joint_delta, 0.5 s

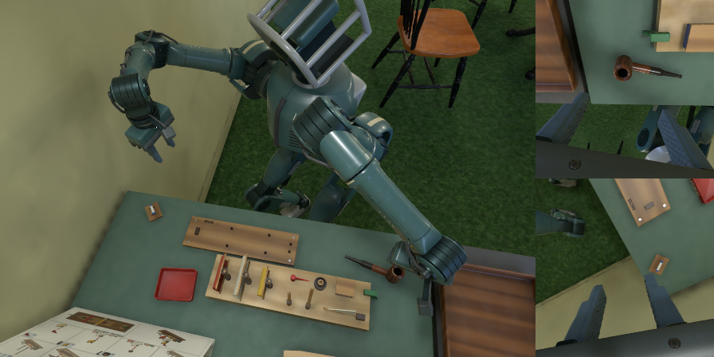R joints 117 28 -84 85 114 -110 132, 443 -116 296, -1 -1 -100, 93 37 -1, 45. L joints 143 -4 102 115 26 72 -66, 181 487 205, -23 -10 -97, 39 -92 0, 80. Torso joints 252. Base. Camera 544 471 962, -31 -43 -85, -76 65 -5

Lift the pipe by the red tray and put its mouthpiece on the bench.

R526341463487551596555500 L479559548591555350457500 T498 B500500500
